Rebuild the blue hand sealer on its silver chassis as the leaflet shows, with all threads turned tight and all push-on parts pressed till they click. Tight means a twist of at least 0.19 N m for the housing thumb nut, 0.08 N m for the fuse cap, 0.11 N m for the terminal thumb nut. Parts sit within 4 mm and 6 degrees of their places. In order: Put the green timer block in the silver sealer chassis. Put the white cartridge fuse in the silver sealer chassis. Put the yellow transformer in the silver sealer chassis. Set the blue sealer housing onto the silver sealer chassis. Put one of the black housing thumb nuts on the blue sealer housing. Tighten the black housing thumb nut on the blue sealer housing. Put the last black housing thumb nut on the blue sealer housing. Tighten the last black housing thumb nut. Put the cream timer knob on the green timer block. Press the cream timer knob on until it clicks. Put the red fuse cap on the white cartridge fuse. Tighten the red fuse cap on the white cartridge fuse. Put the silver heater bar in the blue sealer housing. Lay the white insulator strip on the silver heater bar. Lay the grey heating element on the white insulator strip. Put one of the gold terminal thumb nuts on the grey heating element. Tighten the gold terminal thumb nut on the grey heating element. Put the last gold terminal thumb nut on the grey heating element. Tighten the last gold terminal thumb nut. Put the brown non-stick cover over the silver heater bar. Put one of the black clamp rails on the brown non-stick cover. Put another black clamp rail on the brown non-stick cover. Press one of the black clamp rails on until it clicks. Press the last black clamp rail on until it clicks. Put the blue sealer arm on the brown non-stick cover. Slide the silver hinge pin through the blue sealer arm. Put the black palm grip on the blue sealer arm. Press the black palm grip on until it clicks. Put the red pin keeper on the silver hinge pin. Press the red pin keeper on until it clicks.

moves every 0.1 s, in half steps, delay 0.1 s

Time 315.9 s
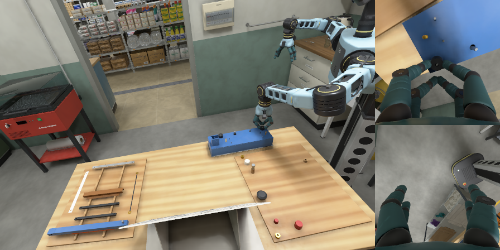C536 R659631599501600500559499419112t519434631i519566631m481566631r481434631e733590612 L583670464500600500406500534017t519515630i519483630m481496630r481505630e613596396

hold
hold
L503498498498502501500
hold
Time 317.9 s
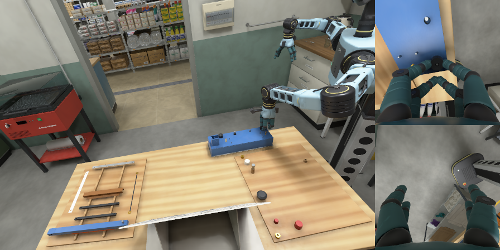C536 R659631599501600500559499419112t519434631i519566631m481566631r481434631e733590612 L586670459500600500514500599016t520515630i519483630m481496630r481505630e616595391

hold
L499498496500506503500
hold
hold
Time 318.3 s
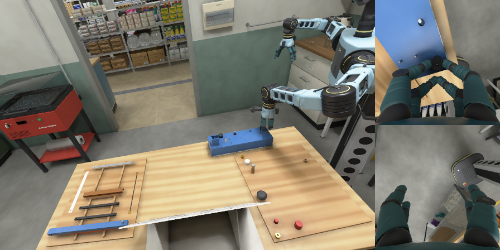C536 R659631600501600500559499419112t519434631i519566631m481566631r481434631e733590612 L586670458500600500523500597016t520515630i519483630m481496630r481505630e617595391

hold
L500496493500520500500
L498496491500534500500
L498496491500534500500
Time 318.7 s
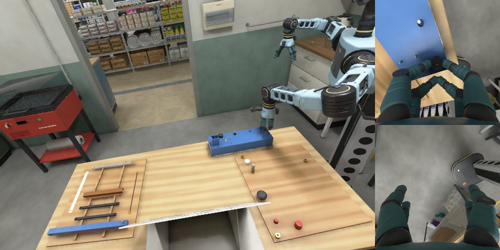C536 R659631600500600500559499419112t519434631i519566631m481566631r481434631e733590612 L586670458500600500527500596016t520515630i519483630m481496630r481505630e617595391

hold
Li501539474
Li502539474
Li502539474
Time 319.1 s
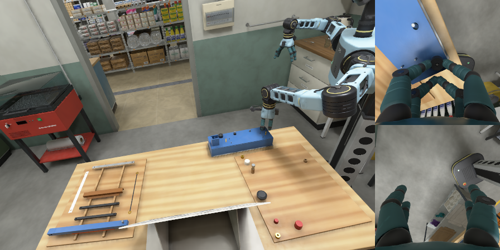C536 R659631600501600500559499419112t519434631i519566631m481566631r481434631e733590612 L586670458500600500538500593016t520515630i519483630m481496630r481505630e617595391

Li502539474
Lt499479490i502531482m500529479r500471480
Lt499493498i501512496m500511495r500489495
Lt500501500i500499500m500499500r500501500
L500498497t500503500i500497500m500497500r500503500
Lt500504500i500495500m500495500r500505500
L502496499t499509500i500490500m500484500r500515500
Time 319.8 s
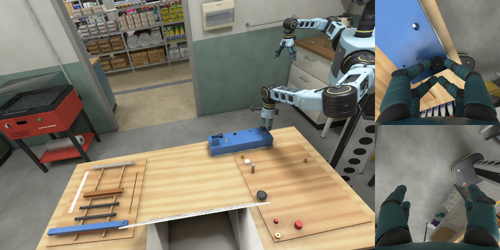C536 R659630599500600500559499419112t519434631i519566631m481566631r481434631e733590612 L586670457500600500539500592022t521519631i519481631m481493631r481508631e617595390

L502490499t498509500i500493500r500515500
L502478499t498504500i500499500m500488500r500512500
L502468499t499498500m500494500
L503466500
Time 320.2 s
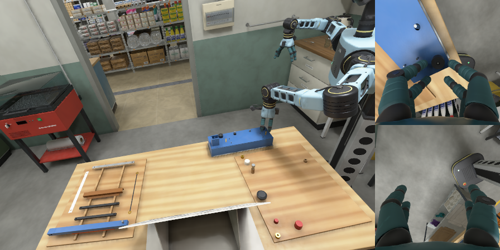C536 R659630599501600500559499419112t519434631i519566631m481566631r481434631e733590612 L586668457500600500539500592036t519527631i519475631m481478631r481522631e617595390

L502468499
L502478499
hold
hold
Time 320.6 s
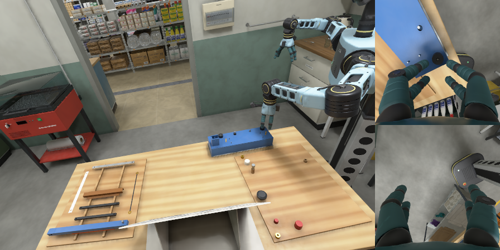C536 R659630599501600500559499419112t519434631i519566631m481566631r481434631e733590612 L586664457500600500539500592032t519524631i519476631m481477631r481524631e618594389

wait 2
L497494492500494500500t500503500i500497500m500496500r500503500
L491486484500488500500
L477474470500474500500m500497500
L465464454500462500500
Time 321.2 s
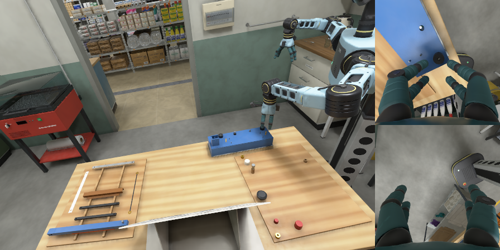C536 R659630599501600500559499419112t519434631i519566631m481566631r481434631e733590612 L585663456500600500537500593035t519526631i519475631m481474631r481526631e619594389

L450456437501448502500
L440454420500436500500
L431460409500428500500
L428470404500422500500
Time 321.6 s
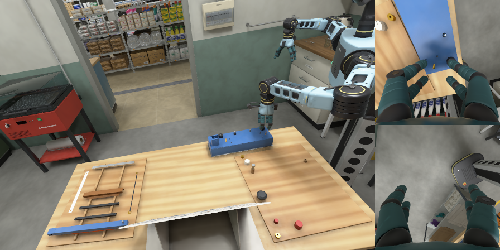C536 R659630599500600500559499419112t519434631i519566631m481566631r481434631e733590612 L578657448500600500513500599037t519527631i519473631m481473631r481527631e622593386

L428494404500422500500
L430518407498424501500
L436544415498430501500
L442562423498438501500
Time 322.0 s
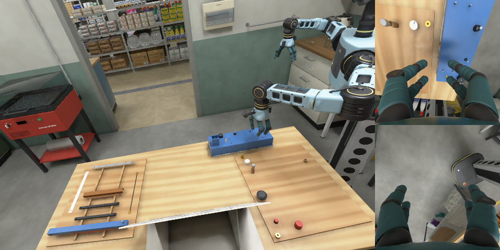C536 R659630599500600500559499419112t519434631i519566631m481566631r481434631e733590612 L567655434501600501472499596037t519527631i519473631m481473631r481527631e625593384

L450578430498444501500
L456584438498452501500
L464580449500458503500e479508516
L470570460500466503500
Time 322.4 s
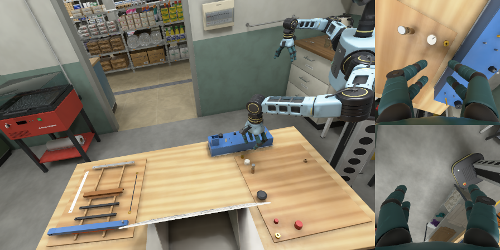C536 R659630599500600500559499419112t519434631i519566631m481566631r481434631e733590612 L558665422501600501443500582037t519527631i519473631m481473631r481527631e623595385

L479552468498476504500
L486538478500484503500
L493522488
L498510494498496501500
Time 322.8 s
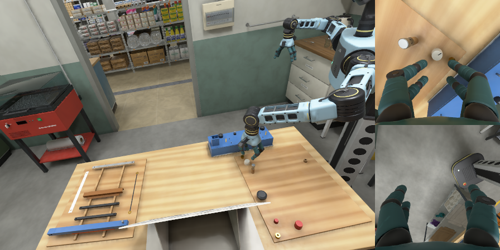C536 R659630599500600500559499419112t519434631i519566631m481566631r481434631e733590612 L554675416500600501431500572037t519527631i519473631m481473631r481527631e621596387

L499502498498498501500
hold
hold
hold
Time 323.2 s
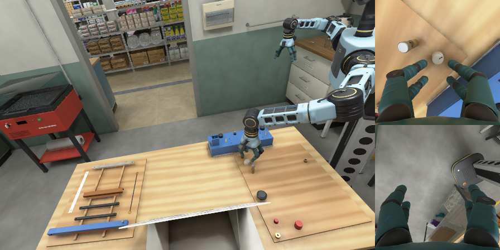C536 R659630599501600500559499419112t519434631i519566631m481566631r481434631e733590612 L553676416500600500430500571037t519527631i519473631m481473631r481527631e620596387

hold
hold
L504498502
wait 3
L502504499
L502510499
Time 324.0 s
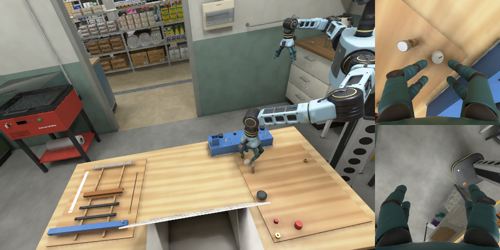C536 R659630599501600500559499419112t519434631i519566631m481566631r481434631e733590612 L554676416500600500430500571037t519527631i519473631m481473631r481527631e620596387

L502520499
L503528500
L503532500
L503530500
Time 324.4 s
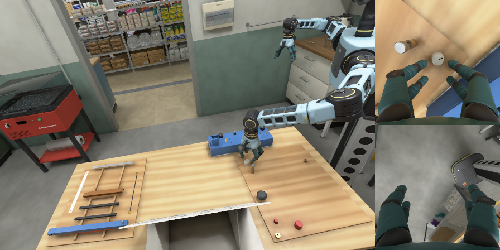C536 R659630599501600500559499419112t519434631i519566631m481566631r481434631e733590612 L554679416500600500430500571037t519527631i519473631m481473631r481527631e620597388

L502524499
L502518499
hold
hold
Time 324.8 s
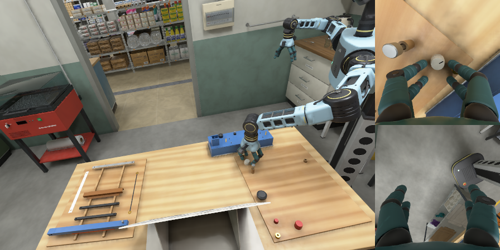C536 R659630599501600500559499419112t519434631i519566631m481566631r481434631e733590612 L553683416500600500430500571037t519527631i519473631m481473631r481527631e619598389

hold
hold
Lt500495500i500505500m500506500r500495500
L503498500500502500500t500489500i500511500m500512500r500489500
Lt500489500i500511500m500512500r500489500
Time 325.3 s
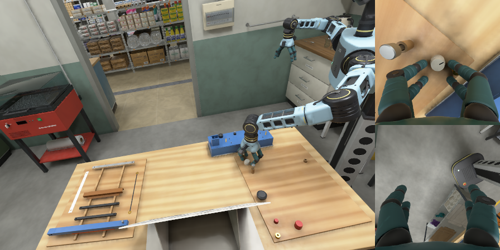C536 R659630599501600500559499419112t519434631i519566631m481566631r481434631e733590612 L554684416500600500430500571036t519526631i519474631m481474631r481526631e619598389

Lt500497499i500505499m500505499r500495499
Lt500492496i500516494m500513494r500487495
Lt500484493i500527487m500522488r500478489
Lt500481492i500530485m500525487r500475487
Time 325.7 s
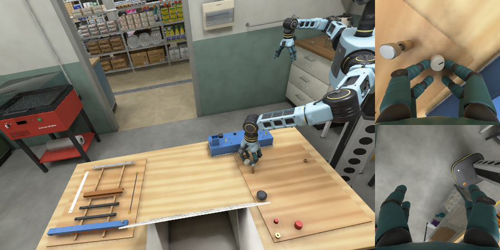C536 R659630599501600500559499419112t519434631i519566631m481566631r481434631e733590612 L554684416500600500430500572024t519520631i519480631m481486630r481515630e619598389

Lt500479491i500531484m500518490r500482490
hold
hold
L500494500t500480492
L500488500
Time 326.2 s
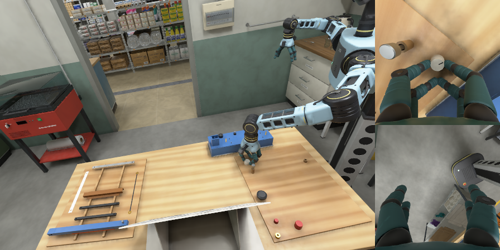C536 R659630599501600500559499419112t519434631i519566631m481566631r481434631e733590612 L554684416500600500430500572021t519518630i519481630m481495626r481506626e619598389

L501476502
L504462505500502500500
L506442511500508500500
L510424520500516500500
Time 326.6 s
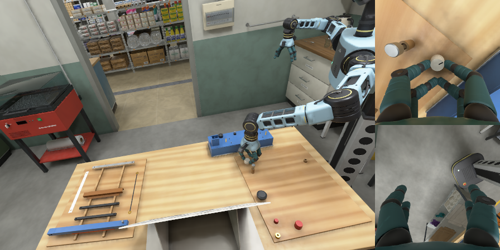C536 R659630599501600500559499419112t519434631i519566631m481566631r481434631e733590612 L554681416500600500430500572021t519518630i519481630m481495626r481506626e619597389

L516406531500528500500
L520392543500538500500
L523388558502550499500
L529394568502560499500
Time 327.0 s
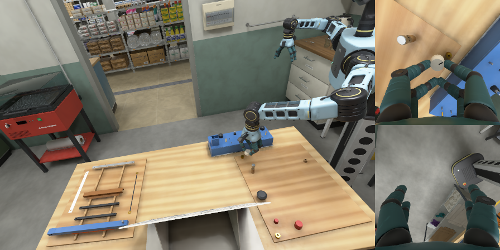C536 R659630599501600500559499419112t519434631i519566631m481566631r481434631e733590612 L555668420499600500439500579021t519518630i519481630m481495626r481506626e622595386

L532412579500568497500
L535436583499574498500
Re498502501 L538468589499580498500e477486522
L538498594500582500500e474492525
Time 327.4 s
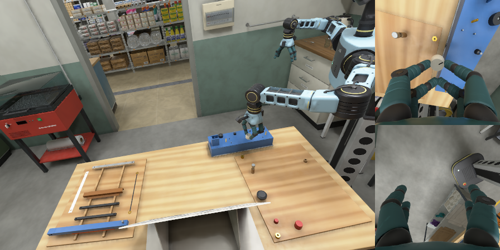C536 R659630599501600500559499419112t519434631i519566631m481566631r481434631e733590612 L559654431500600500469500595021t519518630i519481630m481495626r481506626e621593386

L539526591502580499500e470496530
L537546585502576499500e468500534
L533554573502566499500
L526554561502556499500
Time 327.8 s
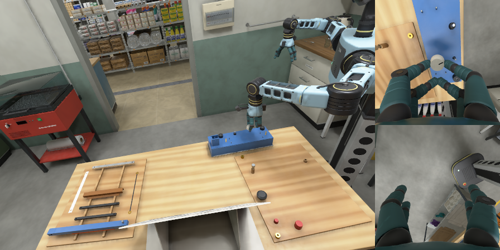C536 R659630599501600500559499419112t519434631i519566631m481566631r481434631e733590612 L565655446500600500512500599021t519518630i519481630m481495626r481506626e617592390

L521544544502540499500
L516532531500528500500
L510518517501516502500
hold
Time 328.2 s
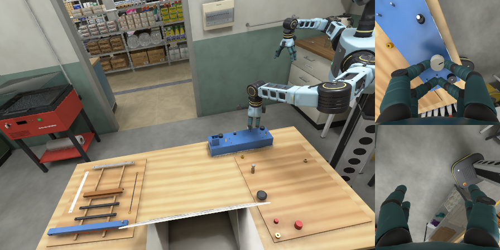C536 R659630599501600500559499419112t519434631i519566631m481566631r481434631e733590612 L568663454501600500537500593021t519518630i519481630m481495626r481506626e614592395

L502502503
hold
hold
L502500499500498500500
L502502499499496498500
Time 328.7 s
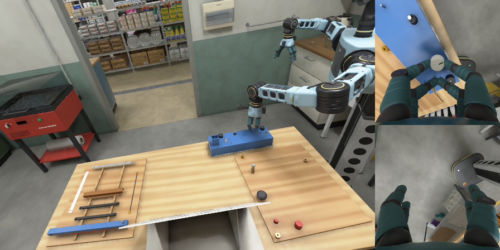C536 R659630599501600500559499419112t519434631i519566631m481566631r481434631e733590612 L569664455500600500540500592021t519518630i519481630m481495626r481506626e613593395

L502508499
L502514499499496498500
L502518499
L502520499
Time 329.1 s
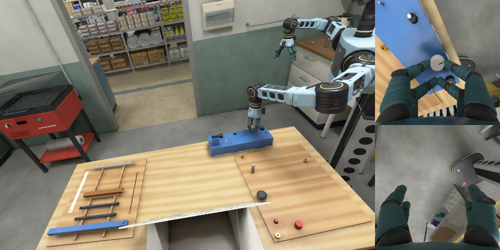C536 R659630599500600500559499419112t519434631i519566631m481566631r481434631e733590612 L568666455501600500538500592021t519518630i519481630m481495626r481506626e613593395

L502518499
L502514499
hold
hold
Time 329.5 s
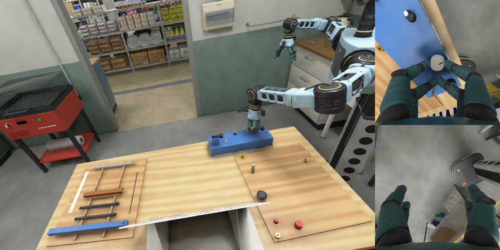C536 R659630599501600500559499419112t519434631i519566631m481566631r481434631e733590612 L568669455501600499538500593020t519518630i519481630m481495626r481506626e612594396

hold
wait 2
Lt500490497i500517494m500508496r500492496
Lt500499500i500499500m500501500r500500499
Lt500502500i500498500m500498500r500502500
